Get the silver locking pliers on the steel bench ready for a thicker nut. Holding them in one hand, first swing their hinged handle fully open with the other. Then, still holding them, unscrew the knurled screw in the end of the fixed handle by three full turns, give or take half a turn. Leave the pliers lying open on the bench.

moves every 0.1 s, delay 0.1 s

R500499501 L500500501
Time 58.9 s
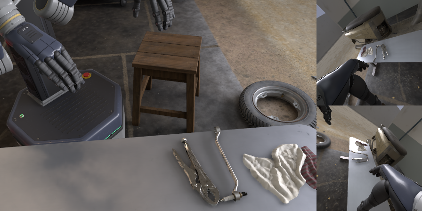C545 R440599376508600503589494455096t515488623i521606624m504606625r487607622l472604602e377612410 L492593434499600495431503573096t515512623i521394624m504394625r487393622l472396602e418590450

R500502501e500503500 L500502501
R500509501e500510500 L500509501e500510500
R499517501e499517501 L499517501e499518501
R499522501e498521503 L499522500e499522502
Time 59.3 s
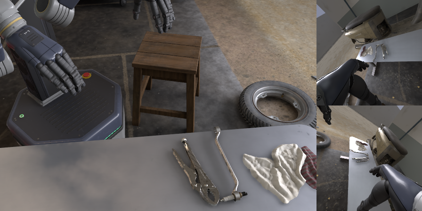C545 R440602376508600503589494455096t515488623i521606624m504606625r487607622l472604602e377614411 L492596434499600495431503573096t515512623i521394624m504394625r487393622l472396602e418592450

R500522500e499521502 L500522500e499522502
R500518500e501520498 L500519501e501519499
R500511501e503516495 L500512501e502513496
hold
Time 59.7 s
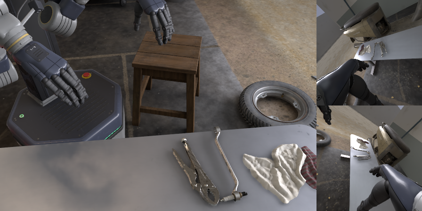C545 R440611376508600503589494455096t515488623i521606624m504606625r487607622l472604602e376623411 L492605434499600495432503573096t515512623i521394624m504394625r487393622l472396602e418601451

hold
hold
L499500501
hold
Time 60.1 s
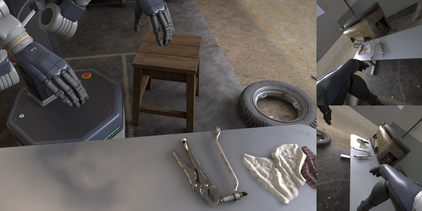C545 R440611376508600503589494455096t515488623i521606624m504606625r487607622l472604602e377624410 L492605434499600495432503573096t515512623i521394624m504394625r487393622l472396602e418602450

Rm500499500
Ri498500500m500488501r500494501l500499500
Ri496500500m500457488r500467498l502482507
Ri495500500m502442464r502439474l505451500
Rm502457455r502446453l507438474
